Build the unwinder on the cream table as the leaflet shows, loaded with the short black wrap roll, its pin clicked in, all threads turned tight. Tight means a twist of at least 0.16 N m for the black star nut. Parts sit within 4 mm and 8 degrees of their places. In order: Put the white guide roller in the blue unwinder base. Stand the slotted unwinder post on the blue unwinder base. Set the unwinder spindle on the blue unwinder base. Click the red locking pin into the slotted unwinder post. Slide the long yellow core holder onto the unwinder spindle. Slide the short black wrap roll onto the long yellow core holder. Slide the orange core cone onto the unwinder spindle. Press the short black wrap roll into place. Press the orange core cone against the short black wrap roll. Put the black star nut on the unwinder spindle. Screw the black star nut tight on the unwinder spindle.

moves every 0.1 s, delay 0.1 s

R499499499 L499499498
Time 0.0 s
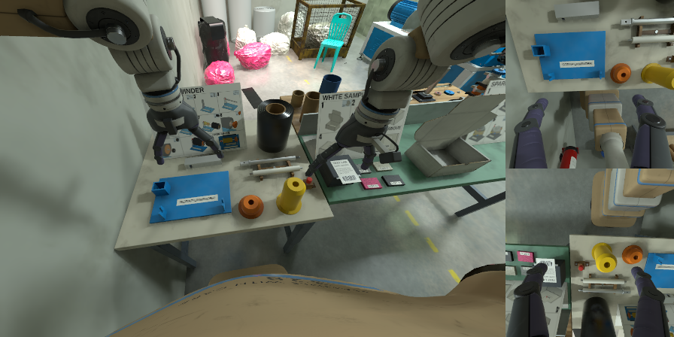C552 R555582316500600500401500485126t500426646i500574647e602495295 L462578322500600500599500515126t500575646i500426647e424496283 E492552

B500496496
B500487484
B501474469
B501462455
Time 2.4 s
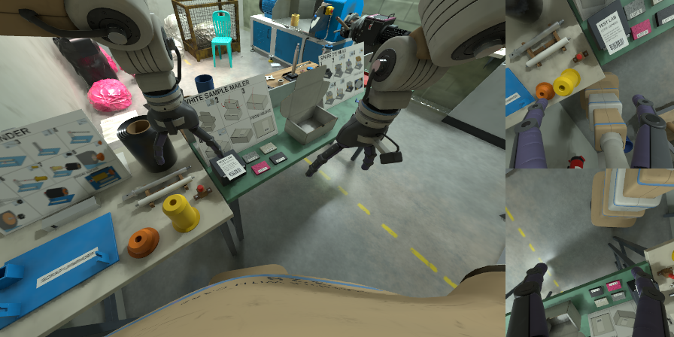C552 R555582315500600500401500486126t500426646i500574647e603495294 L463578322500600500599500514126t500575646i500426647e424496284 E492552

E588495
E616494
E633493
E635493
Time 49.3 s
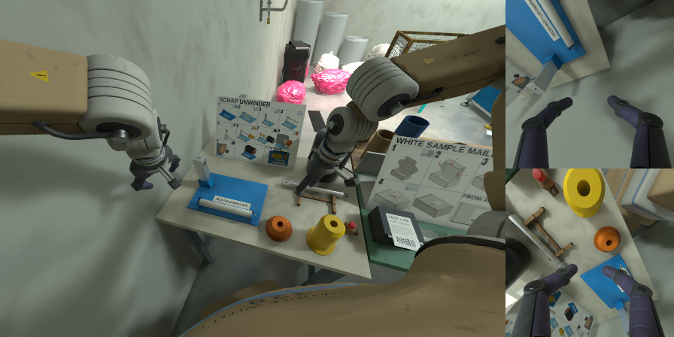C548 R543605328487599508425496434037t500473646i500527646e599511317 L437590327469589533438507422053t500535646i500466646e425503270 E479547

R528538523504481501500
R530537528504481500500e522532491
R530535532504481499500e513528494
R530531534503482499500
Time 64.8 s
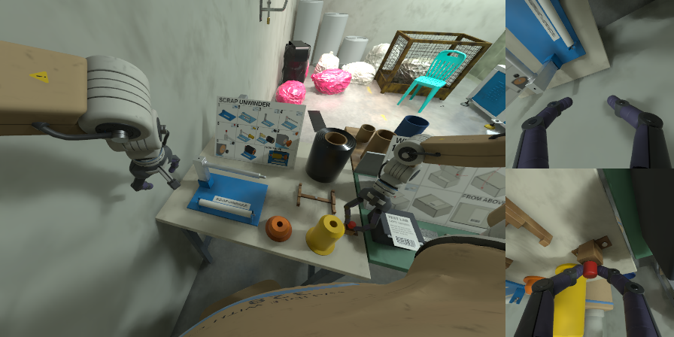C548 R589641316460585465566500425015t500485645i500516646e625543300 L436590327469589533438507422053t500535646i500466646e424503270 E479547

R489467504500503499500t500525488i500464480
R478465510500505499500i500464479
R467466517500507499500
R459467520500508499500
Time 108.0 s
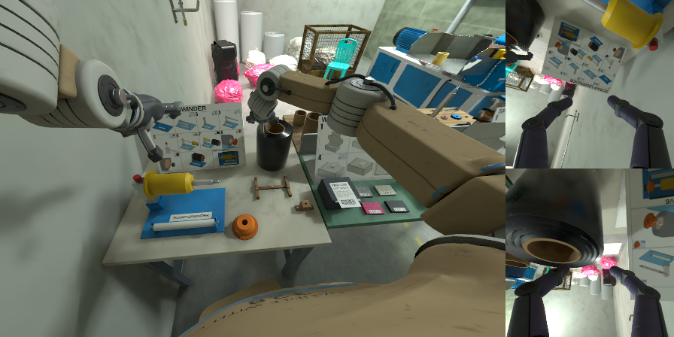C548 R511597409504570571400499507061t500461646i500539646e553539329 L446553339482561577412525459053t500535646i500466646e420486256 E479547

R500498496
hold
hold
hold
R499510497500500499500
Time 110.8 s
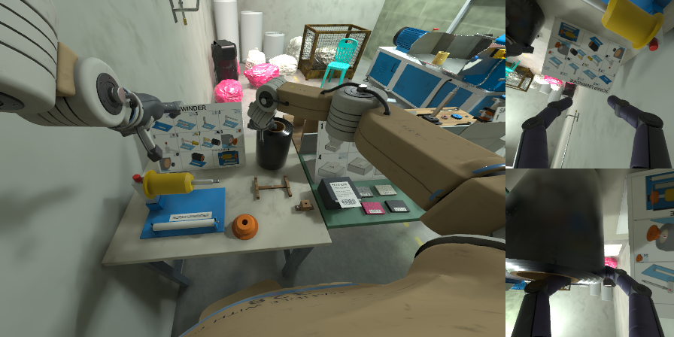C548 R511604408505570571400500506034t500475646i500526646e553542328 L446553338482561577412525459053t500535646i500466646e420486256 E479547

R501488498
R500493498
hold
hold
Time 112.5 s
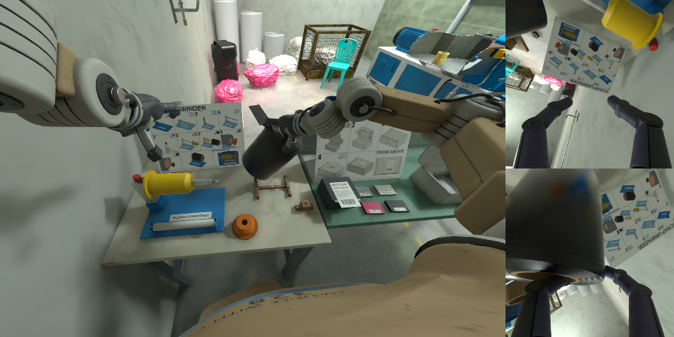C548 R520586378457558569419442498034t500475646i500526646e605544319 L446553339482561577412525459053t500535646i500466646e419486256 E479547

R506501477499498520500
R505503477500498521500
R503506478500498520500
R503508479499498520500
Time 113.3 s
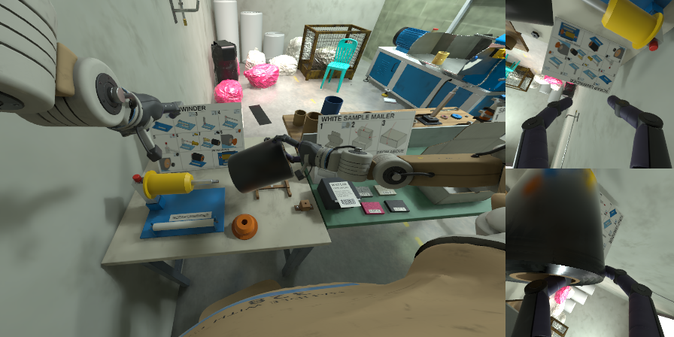C548 R523592360429528565462407498034t500475646i500526646e624554299 L445553339482561577412525459053t500535646i500466646e419487257 E479547

R497520479499500520500
R497520480500500518500
R497517483500500515500e487528497
R497513487500500511500e488522499
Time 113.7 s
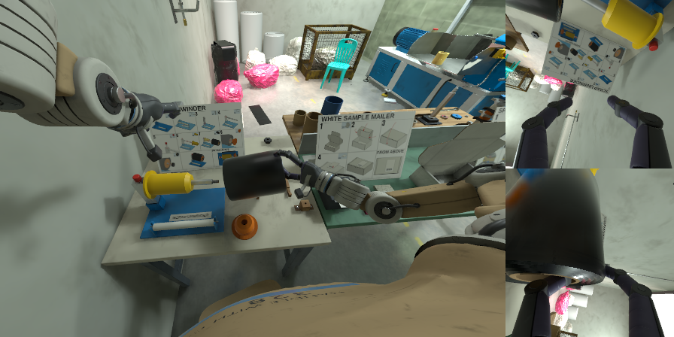C548 R522601352424509564489401500034t500475646i500526646e621566296 L445553339482561577412525459053t500535646i500466646e419487257 E479547

R497506492500500507500
hold
R499498498500500502500
hold
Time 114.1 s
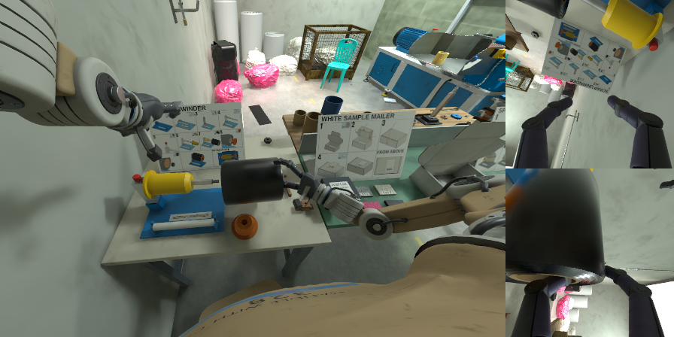C548 R522605349423501564499400500034t500475646i500526646e618571296 L445553339482561577412525459053t500535646i500466646e419487257 E479547

hold
hold
R500498499500500501500
R499498499500500503500
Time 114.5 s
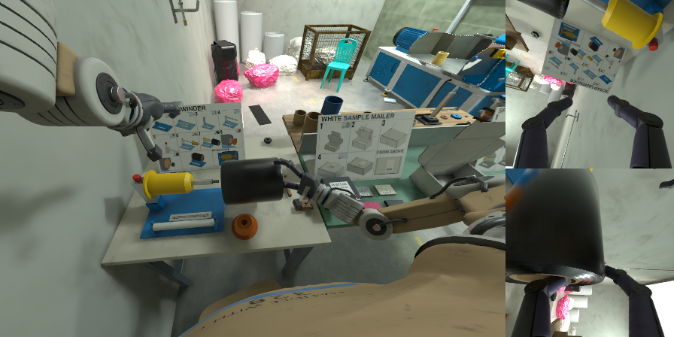C548 R522605349423501564500400500034t500475646i500526646e618572296 L445553339482561577412525459053t500535646i500466646e419487257 E479547

R497499499500500505500
R490500499499500505500
R480499499499500504500
R471497498500500503500
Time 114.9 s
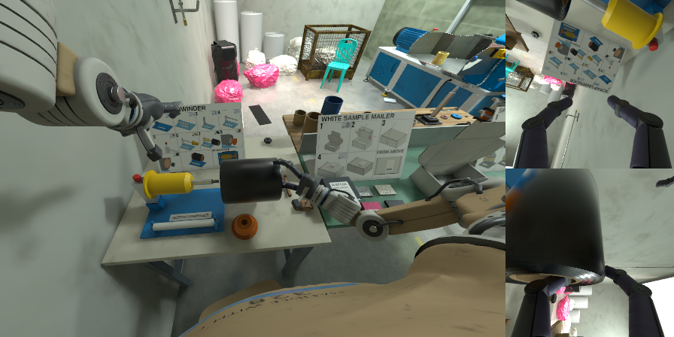C548 R520605349423498564504400501034t500475646i500526646e616574296 L445553339482561577412525459053t500535646i500466646e419487257 E479547

R464497496
R460497495
R459496494
R464496495e473514508
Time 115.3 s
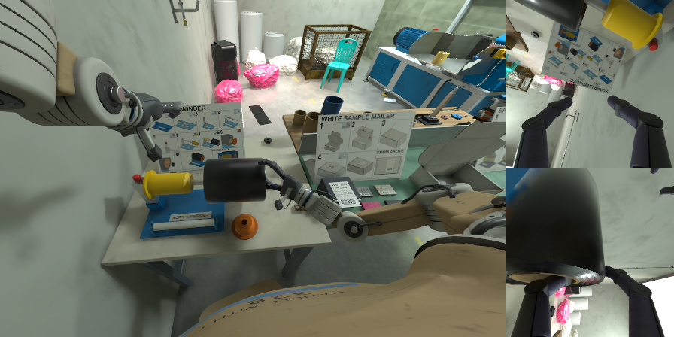C548 R506605348423496564506400501034t500475646i500526646e608582298 L445553339482561577412525459053t500535646i500466646e419487257 E479547

R469496495
R475497496
R478497497
R477497497
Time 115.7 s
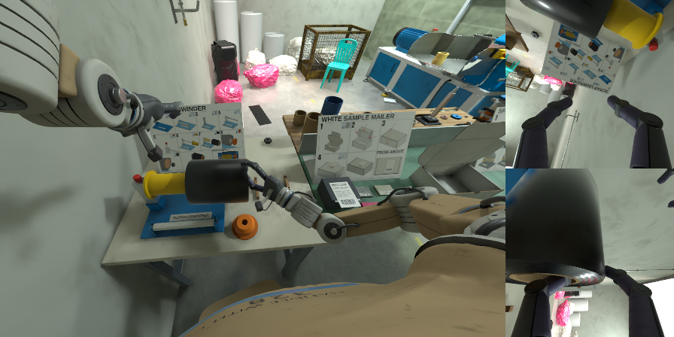C548 R493605347423496564506400501034t500475646i500526646e598588300 L446553339482561577412525459053t500535646i500466646e420487257 E479547

R472497496
R468497496
R467496496
R467496495e470507504
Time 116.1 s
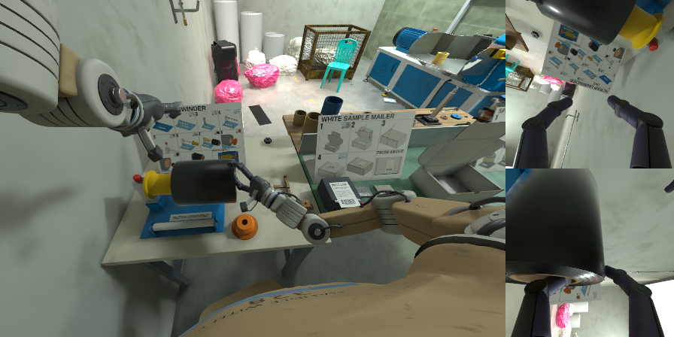C548 R481604346423496564506400501034t500475646i500526646e588592301 L446553339482561577412525459053t500535646i500466646e420487257 E479547

R467496495
R470497496
R475497496
R481497497
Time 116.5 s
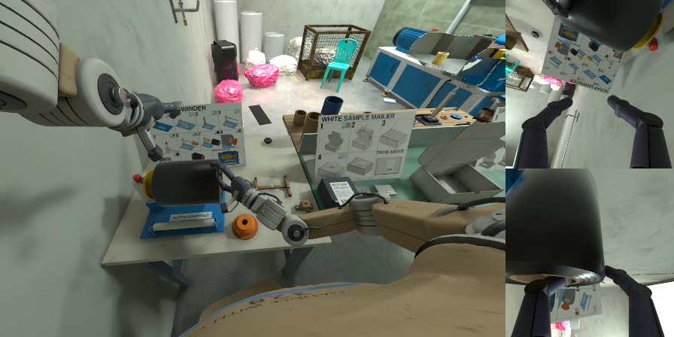C548 R468604345423496564506400501034t500475646i500526646e575595301 L446553339482561577412525459053t500535646i500466646e420487257 E479547

R484496497
R488497498
hold
hold
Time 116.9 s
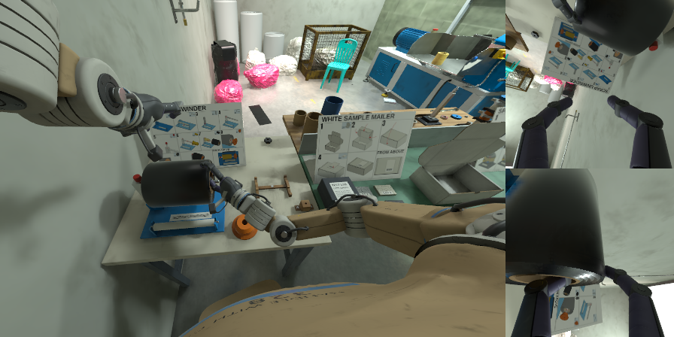C548 R461603344423496564506400501034t500475646i500526646e569596301 L446553339482561577412525459053t500535646i500466646e420487257 E479547

hold
hold
hold
Rt500514495i500479493 L493491491497502503500t500512500i500487500
Rt500499500i500499500 L485482484493505506500t500518500i500481500
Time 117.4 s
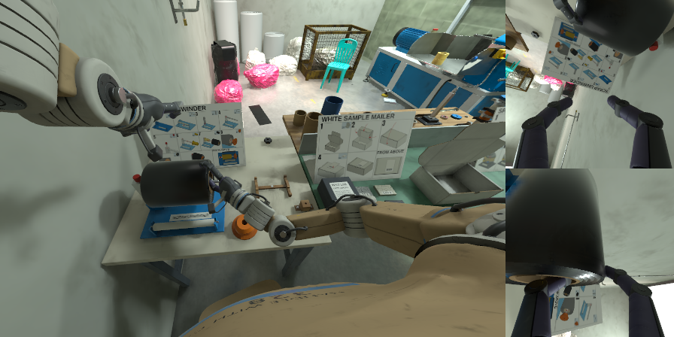C548 R461603344423496564506400501034t500475645i500526646e569596301 L446553339482561577412525459053t500535646i500466646e420487257 E479547

R499497499t500498500i500502500 L480477478489508508500i500483500
R500497499t500497500i500504500 L478476475487509509500
R505498500t500494500i500507500 L481479474486510509500
R510499500t500494500 L485483475485510509500
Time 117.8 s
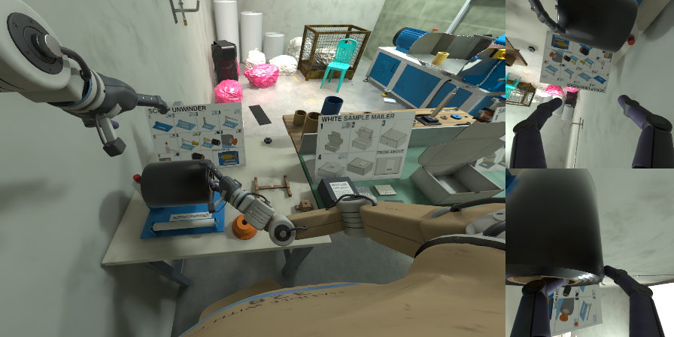C548 R461603344423496564506400501040t500471646i500528646e569596301 L439545331482569570407511466088t500553646i500448647e413482248 E479547

R515499500t500495500i500504500 L489490476485511509500
R517499500t500497500 L494496477486511508500
R519500501t500500501 L499504477486511507500e502495494
R520498501499500500500t500501500 L502510478486512507500
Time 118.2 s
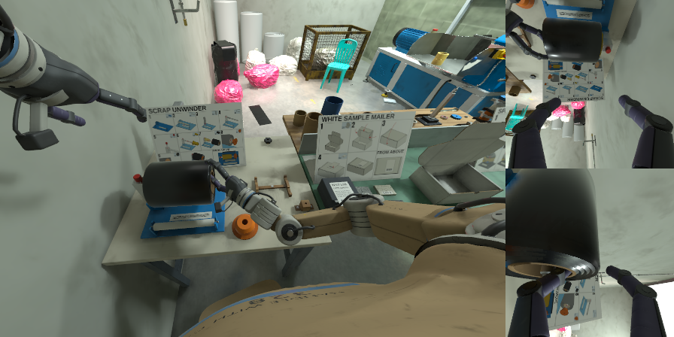C547 R466603345423496564507400501052t500465646i500533646e574596301 L434542321483580558402493481089t500553646i500447646e410479241 E479547

R520490501497499499500t500502500 L507519479486513505500
R519481501496498498500e525482514 L512527480486514504500
R513473500494496498500 L518535482488515502500
R508468500492495498500 L523541484490516500500
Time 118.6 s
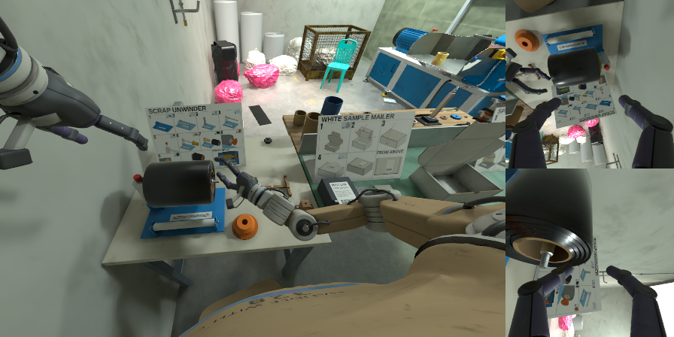C547 R474599346422499563505400505051t500466646i500533646e583592304 L436550312486589544401484502090t500553646i500447646e410479242 E479547

R502465499491495497500 L525545486493515498500
R497465498491495497500 L526547489495515497500e498519523
R490467497491495497500 L526547492497514495500e498522524
R484468497490496496500 L527548494498514494500e498526526
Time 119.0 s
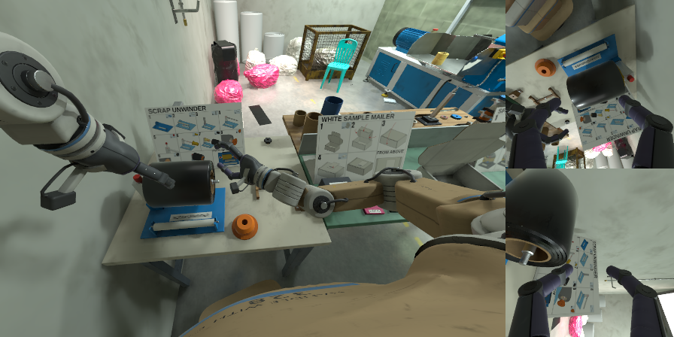C548 R476586345418510557501402518051t500466646i500533646e589581312 L447569307496593535404486526090t500553646i500447646e409485250 E479547

R479471498490497496500 L527548496500513493500
R477475499490498496500 L527549497501513493500
R479480499491498496500 L526548499503513493500
R482484499492499496500e478469518 L526547500504513492500
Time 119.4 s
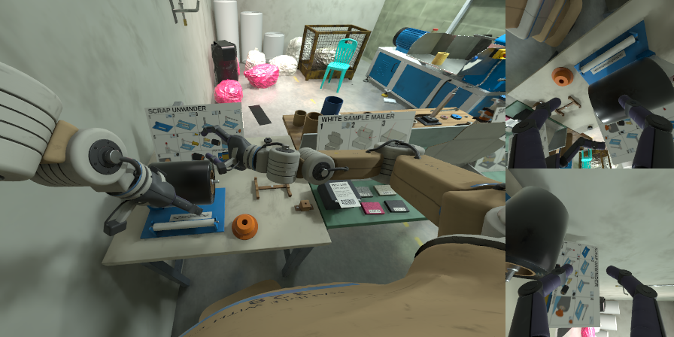C548 R468575345417521551495405531051t500466646i500534646e584568322 L459590305510594533410494544090t500553646i500447646e409497261 E479547

R486487499493499497500 L527548502505513492500
R490491500495500498500 L526547504506513492500e496549518
R495495499497500498500 L527549506508513491500e495554515
L526548507509513491500e493558510
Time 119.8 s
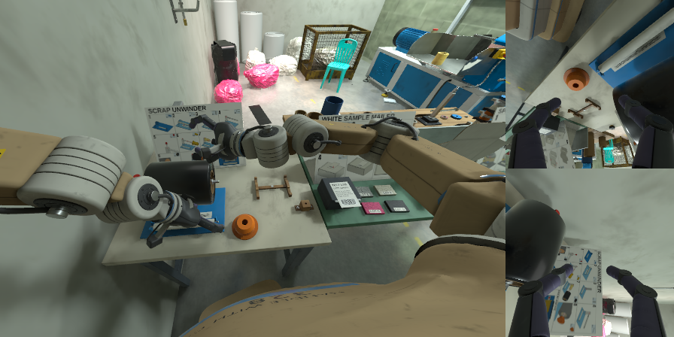C548 R462570345417529549492409540051t500466646i500534646e576558327 L471610306527590535420500560090t500553646i500447646e409516271 E479547

L524547508509513491500e492559505
L522545510510512491500e494558500
L517536509509510493500e494550496
L510524506507507495500e494541493
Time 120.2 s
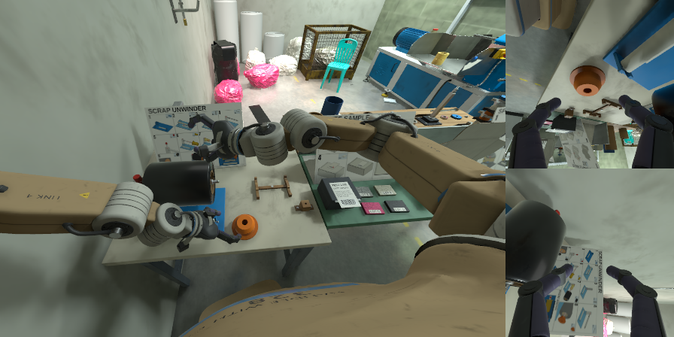C548 R462570345418530548490409541051t500466646i500534646e575557327 L482631310544581538433502574090t500553646i500447646e407539274 E479547

L505513504504504497500
L502505502
R500498499 L501501500501500499500
hold
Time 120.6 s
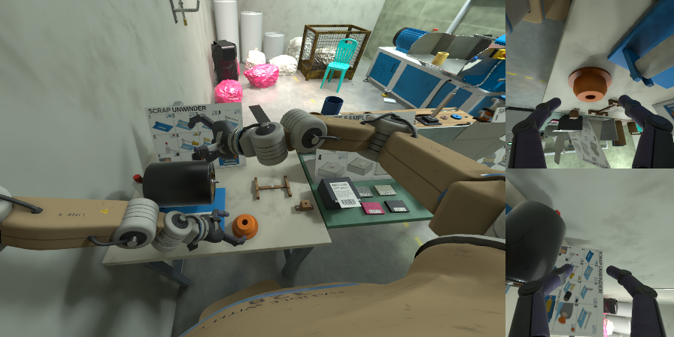C548 R462570345418530548490409541051t500466646i500534646e575557327 L486638312551577539439500579090t500553646i500447646e406550272 E479547

hold
hold
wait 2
R500499499 L501498500
hold
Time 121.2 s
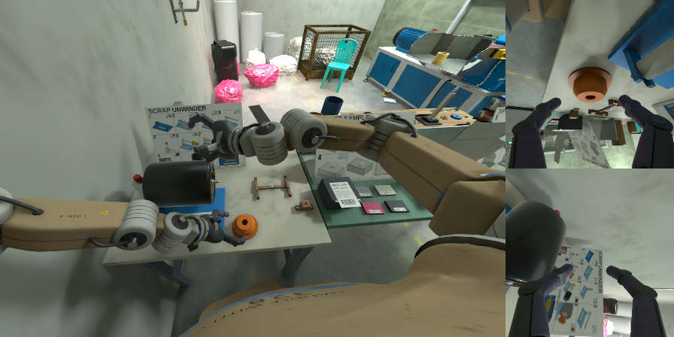C548 R461570345418530548490409541051t500466646i500534646e575557327 L486638312551576540438500579090t500553646i500447646e406551272 E479547

hold
R499498499
hold
L500500499
L504507503
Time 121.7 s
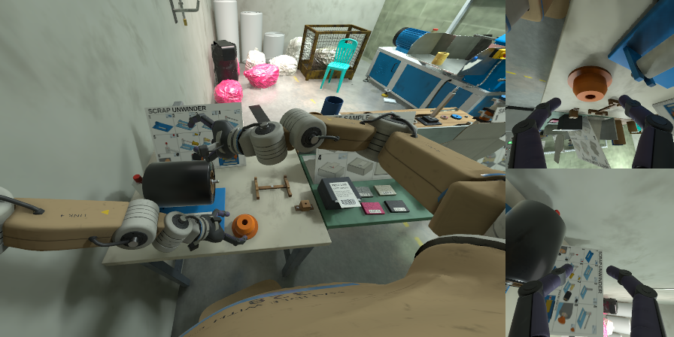C548 R461570346418530548490409541051t500466646i500534646e575557327 L486638313551576540438500579090t500553646i500447646e406551272 E479547

L509514506500501500500
L513519509
L514520509
L512517508
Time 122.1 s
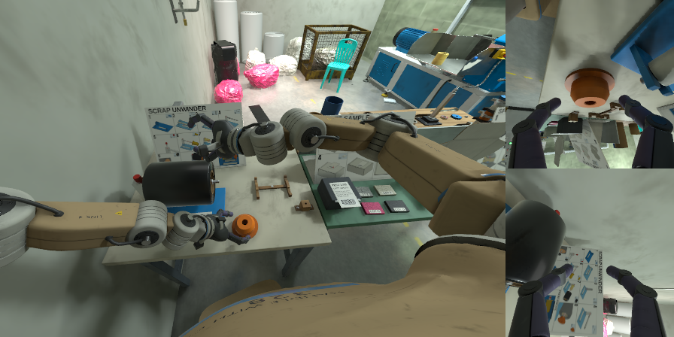C548 R461570346418530548490409541051t500466646i500534646e575557327 L489643315551576539439500579090t500553646i500447646e411555273 E479547

L509512506
L504505503
hold
hold
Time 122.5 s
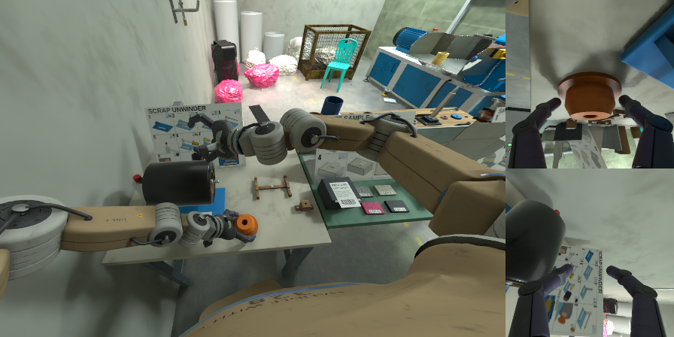C548 R461570346418530548490409541051t500466646i500534646e575557327 L493649318551576539439500579090t500553646i500447646e416560273 E479547

hold
Rt500494500i500506500 L500499499t500493500i500505500
Rt500482500i500518500
Rt500470500i500529500 Li500505500
Ri500528500 Lt500499500i500505500
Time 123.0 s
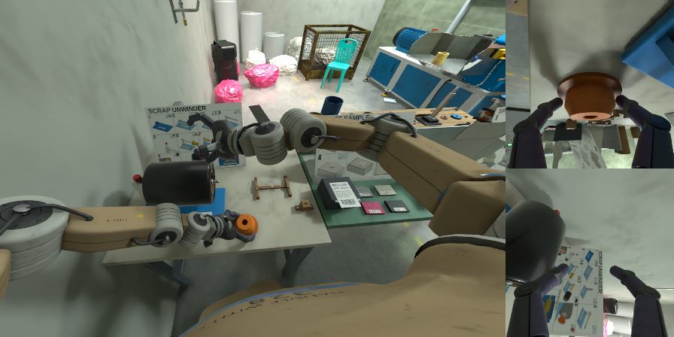C548 R461570346418530548490409541072t500455647i500544647e575557327 L493649318551576539439500579080t500547646i500451646e417561273 E479547

Rt500485500 Li500505500
Rt500492499 Lt500499500i500505500
Lt500498500i500505500
Lt500497500i500505500
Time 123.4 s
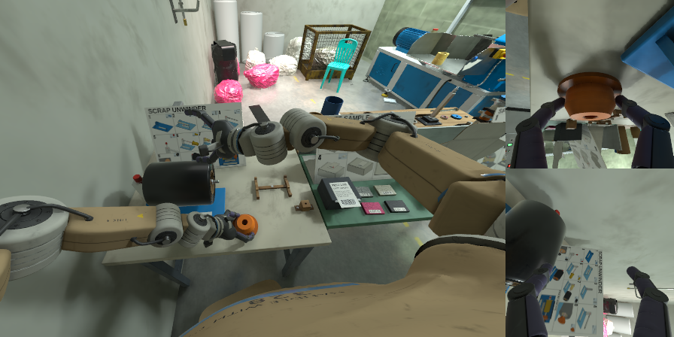C548 R461570346418530548490409541117t500433646i500567647e575557327 L493649318551576539439500579074t500547646i500456646e417561273 E479547

Rt500501500 Lt500496500i500505500
Rt500501500 Lt500495500i500499500
Lt500490500i500515499
Lt500480497i500531493
R502497499499499500500 L500497499t500472494i500544487
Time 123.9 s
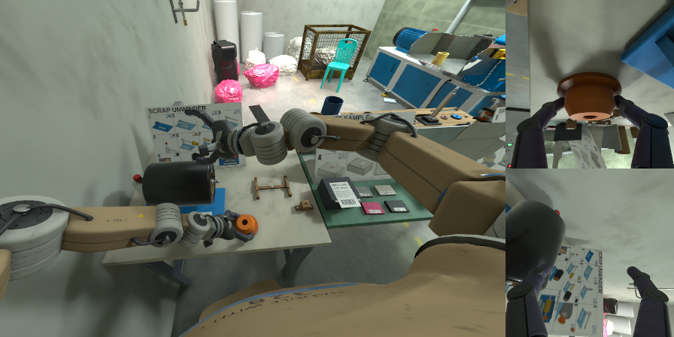C548 R461570346418530548490409541118t500433646i500567647e575557327 L493649318551576539439500579068t500543646i500458647e417561273 E479547

R512491502496498502500 L500488499500499500500t500472494
R524483505493497503500 L501478499500498499500t500470493i500543486
R537476508489495504500 L505469500501496497500e495483504
R544472510487494504500 L509464502501493494500
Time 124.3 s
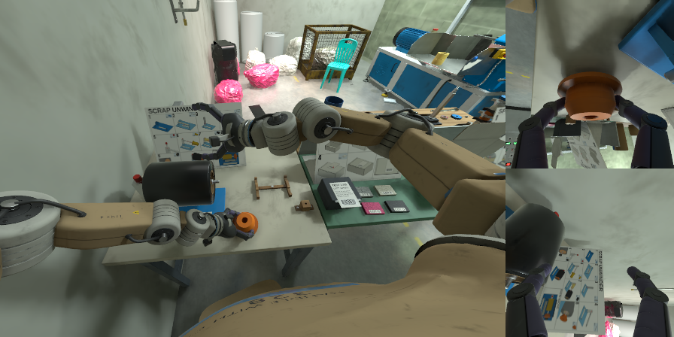C548 R468566347415531543492412547118t500433646i500567647e581554327 L494644318551576540437501578066t500542646i500460646e415558274 E479547

R548472509486493503500 L512461504501490492500
R549473506487493503500e547478481 L512461507500489491500
R551475503487494502500 L513460511500489489500
R551478501487494502500 L512462514501490489500
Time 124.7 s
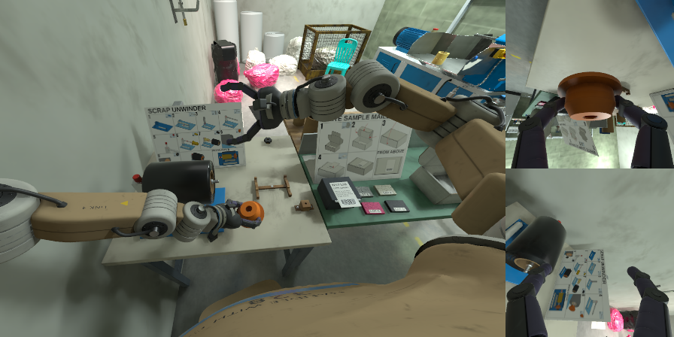C548 R488555351411534529491422562118t500433646i500567647e601545321 L499628321553570548427508568066t500542646i500460646e413552274 E479547

R553480499487495502500 L511462518501490489500
R552484496487495502500 L511465519501490488500e503494502
R553489492487495503500 L510467520501490488500
R555494489487496504500 L510469520501491488500
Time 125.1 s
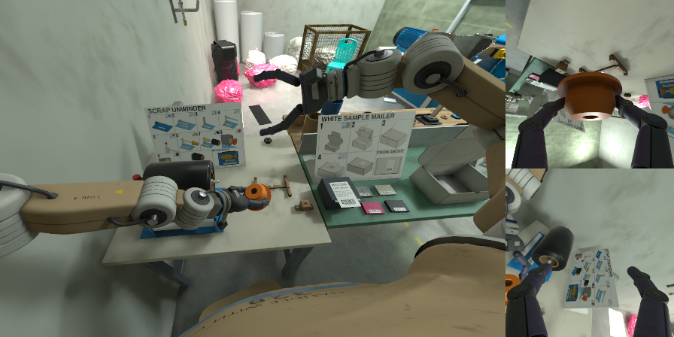C548 R510548350408535517489434575118t500433646i500567647e617540310 L503613330556560557420520557066t500542646i500460646e413550275 E479547

R554501486488497506500 L509471518501491488500
R550509484488498508500 L509472516502491487500
R545521481488499510500 L510471513502492487500
R537531479490500512500 L512472508502493487500
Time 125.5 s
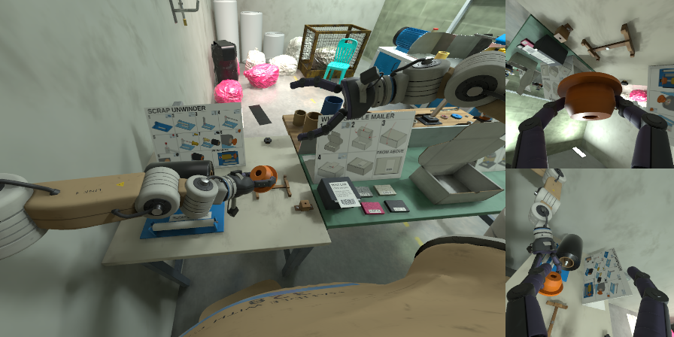C548 R532550344405529508492448585118t500433646i500567647e630537292 L508601338558549566418534547066t500542646i500460646e414550275 E479547

R524542480492500514500 L513471502502492486500
R511550483494501515500 L514470497502492486500e507505501
R497552488495502514500 L516470491502493487500e509502502
R489549491497502512500 L516473487502495489500
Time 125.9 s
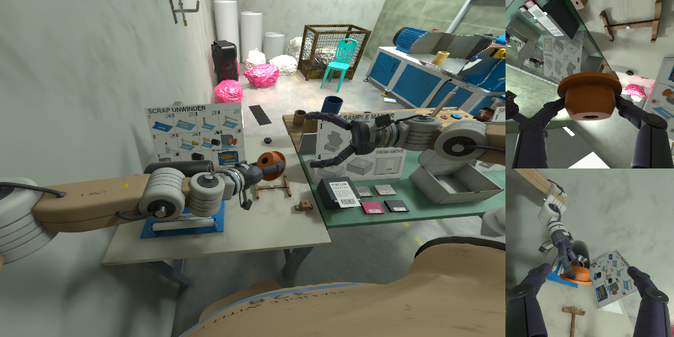C548 R540568338401510507502457590118t500433646i500567647e635534282 L513589340558536573421548539066t500542646i500460646e416552276 E479547

R487538493498501509500 L513478486502496492500
R489527495499501506500 L509484489502497494500
R493513497499501503500 L505490493501499496500
R496504498 L502495496
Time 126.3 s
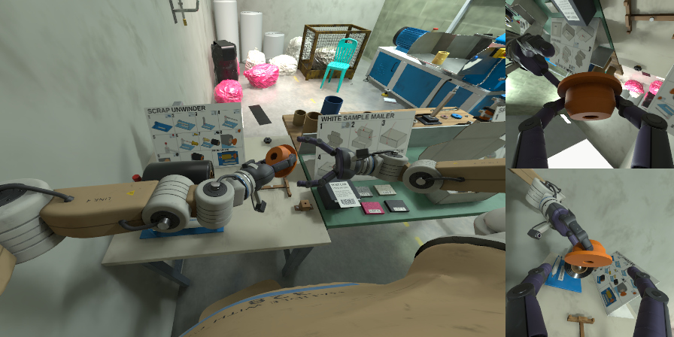C548 R535583336400498509509460591118t500433646i500567647e631544290 L519581335558528577425556536066t500542646i500460646e419554276 E479547

R498500499
L499498498
hold
hold
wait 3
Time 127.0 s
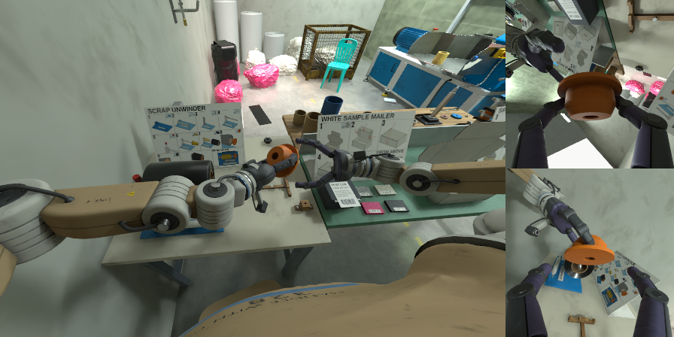C548 R535584336400498509509461592118t500433646i500567647e630546291 L519580335558528577426556536066t500542646i500460646e419554276 E479547

R499498498
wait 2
R486498498
R474497499501500501500
R471497500
R477497501
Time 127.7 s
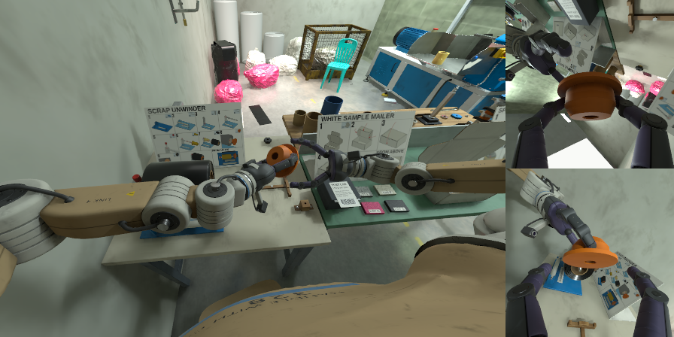C548 R530583336400498509509461591118t500433646i500567647e629547293 L519580335558528577426556536066t500542646i500460646e419554276 E479547

R487498499
R495498498
hold
hold
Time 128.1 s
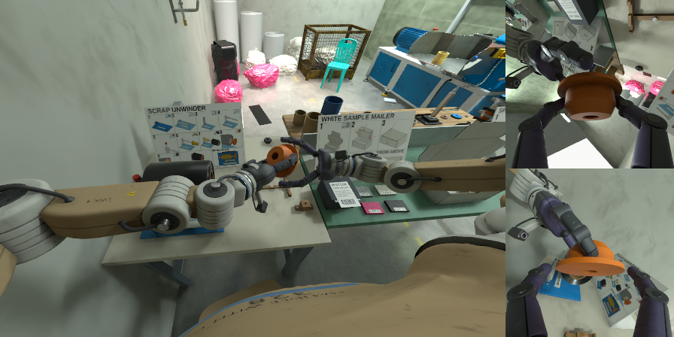C548 R524583336400497509509460591118t500433646i500567647e627550295 L519580335558528577426556536066t500542646i500460646e419554276 E479547

Rt500505500i500495500
hold
Ri500495500
Rt500502500i500495500
Rt500502500i500495500
Rt500502500i500495500
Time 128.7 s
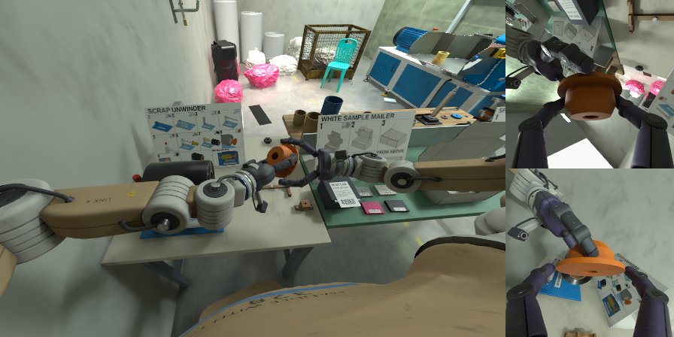C548 R524583336400497509509460591106t500438646i500561647e627550295 L519580335558528577426556536066t500542646i500460646e419554276 E479547

Rt500503500i500495500
Rt500503500i500495500
Rt500504500i500495500
Ri500501500
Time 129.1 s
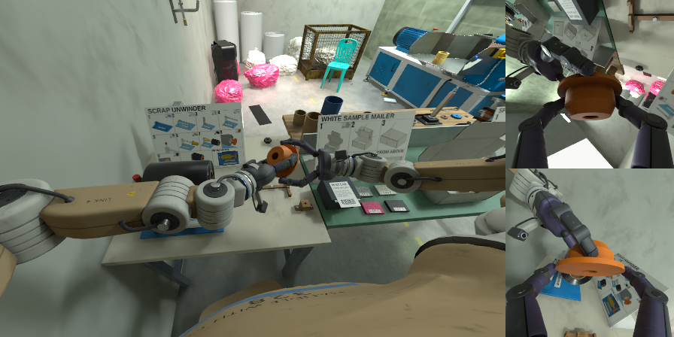C548 R524583336400497509509460591097t500442646i500556646e627550295 L519580335558528577426556536066t500542646i500460646e419554276 E479547

Rt500504500i500501500
Rt500499500i500498500
Rt500510501i500481500
Rt500521500i500464497
Rt500530498i500453493
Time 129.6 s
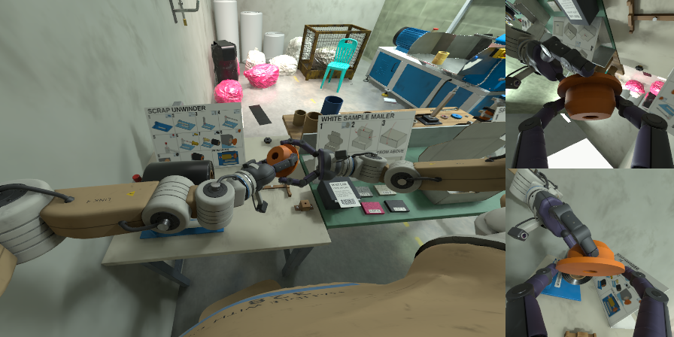C548 R524583336400497509509460591094t500444646i500555646e627550295 L519580335558528576426556536066t500542646i500460646e419554276 E479547

Rt500530498i500455493
Rt500532497i500454492
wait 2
Lt500477496i500533492
Lt500492499i500512499
Lt500501500i500499500
Lt500503500i500497500
Lt500505500i500495500
L499499498t500510500i500489500
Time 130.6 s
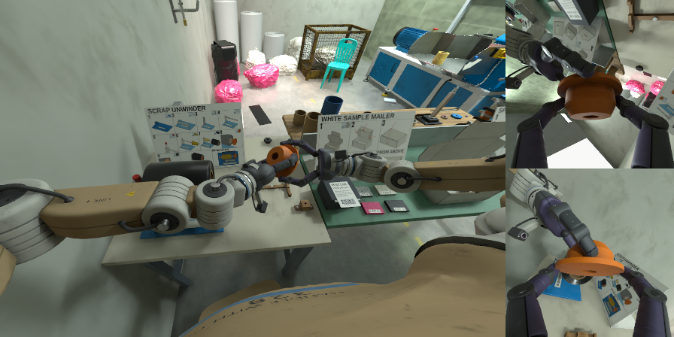C548 R524583336400497509509460591090t500446646i500553646e627550295 L519580335558528577426556536071t500545646i500458646e419554276 E479547

Lt500509500
Lt500504500i500494500
hold
hold
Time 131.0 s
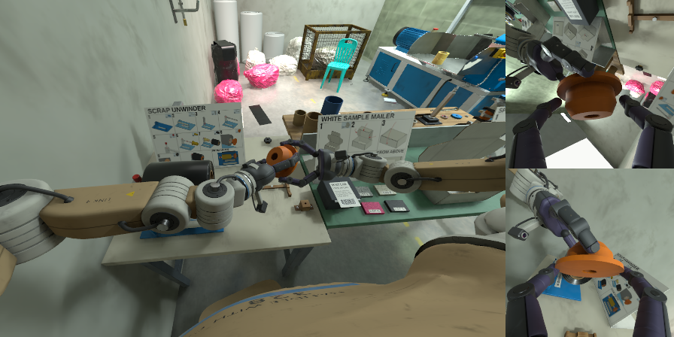C548 R524583336400497509509460591090t500446646i500553646e627550295 L519580335558528577426556536090t500554646i500448646e419554276 E479547

Lt500499500
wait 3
L498498497
L494496491
L488493484
L484491478
